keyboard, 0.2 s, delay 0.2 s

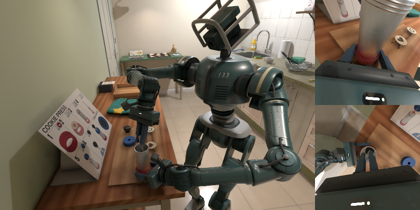R -84 404 533, -20 94 -28, -80 1 60, 11. L -81 552 529, -67 42 61, 68 0 73, 67. Base. Camera 582, -2 44 90, 100 5 0

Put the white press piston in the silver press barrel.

R> r1 w1 z40 L> x10
